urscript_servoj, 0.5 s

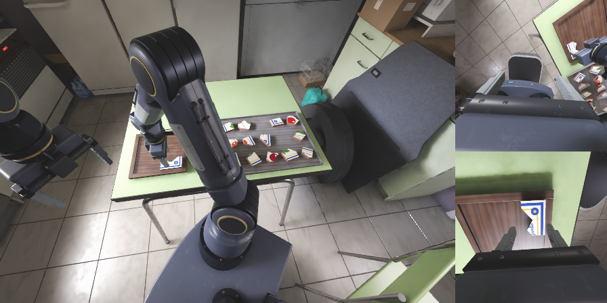R joints -17 30 -34 110 -6 40 132, 424 -287 62, 0 0 -100, -64 77 0, 65. L joints -48 30 0 77 -13 88 51, 373 -58 318, 0 0 -100, 0 -100 0, 110. Torso joints 444. Base. Head -60 55. Camera 8 -63 686, 28 -49 -82, -87 -49 0
servoj([-0.2906, 0.5292, -0.5863, 1.9136, -0.0972, 0.6937, 2.2995]) # right
rq_move(105) # right
servoj([-0.8428, 0.5246, -0.0006, 1.3488, -0.2309, 1.5350, 0.8815]) # left
rq_move(0) # left
set_torso([0.444])
set_base([0.000, 0.000, 0.0000])
set_head([-1.0531, 0.9675])

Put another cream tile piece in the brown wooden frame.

servoj([0.0470, 0.4374, -0.5482, 1.8339, -0.1127, 0.7477, 1.7837]) # right
set_base([0.000, 0.000, 0.0001])
set_head([-1.0517, 0.9675])
